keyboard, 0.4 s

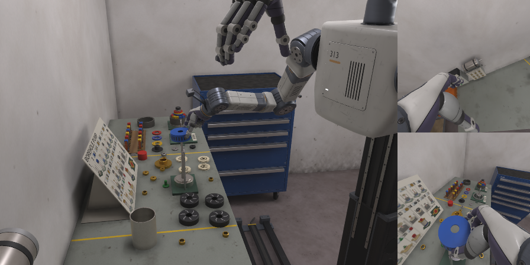R -59 529 1270, -50 87 -8, -15 0 99, 48, tips 14 4 125, 14 88 126, 6 45 63, -10 43 56, -22 42 51. L 90 92 550, 0 100 0, 92 0 38, 96, tips 15 12 123, 21 -106 124, 4 -106 125, -13 -107 122, -28 -104 102. Base. Camera 1589, 0 39 92, 100 1 0

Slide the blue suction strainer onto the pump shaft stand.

R> d3 f47 w6 e1 x15
